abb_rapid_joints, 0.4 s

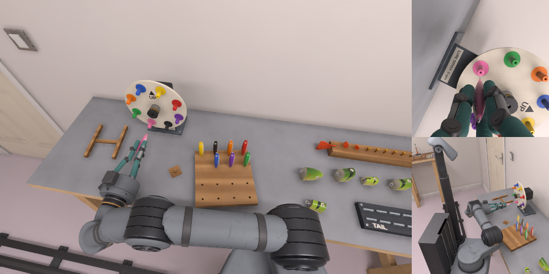R joints -43 -77 77 63 -122 115 122, 219 625 86, 92 39 -2, -36 87 33, 16. Torso joints 722. Base. Camera 2 211 668, 51 33 -79, 55 -84 0
MoveAbsJ [-42.9,-76.7,77.1,63.5,-122.1,114.5,122.0], vmax, fine, tool0;
g_MoveTo 15.9;
Set_torso [721.7];
Set_base [0.0,0.0,0.0];

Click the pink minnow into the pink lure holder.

MoveAbsJ [-43.6,-75.0,78.5,62.3,-123.7,114.4,121.7], vmax, fine, tool0;
g_MoveTo 0.0;
Set_base [0.0,0.1,0.0];
